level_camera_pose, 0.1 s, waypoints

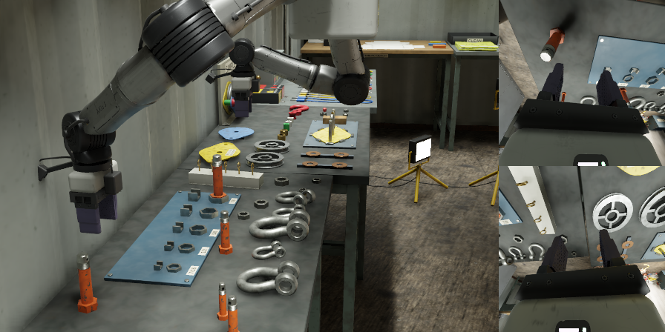R -24 408 1809, 0 100 0, 14 0 99, 54. L -288 445 1079, 1 100 1, 25 -1 97, 56. Base. Camera 597, -1 31 95, 100 2 0
R494602702500600500514500599054 L428611520501600501525499597056 B500500500

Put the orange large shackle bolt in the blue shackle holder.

R494602702499600500514500599054 L422615505501600500523500597056
